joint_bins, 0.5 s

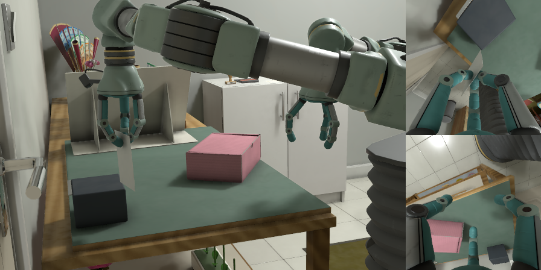R joints 88 19 -74 109 -132 123 123, 444 -17 141, 5 10 -99, -22 97 9, 87, tips 0 -52 147, 45 25 146, -45 26 147. L joints 114 47 -110 63 -116 118 -66, 571 436 204, 0 3 -100, 77 -64 -2, 0, tips 0 9 147, 7 -4 146, -5 -1 143. Torso joints 241. Base. Camera -292 963 439, 74 -63 -23, -66 -75 -4

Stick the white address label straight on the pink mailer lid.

128 128 128 128 128 128 128 157 128 128 128 128 128 128 128 128 128 128 128 128 128 128 128 128 0 128 128 128 128 128 128 128 128 128 128 129 123 130
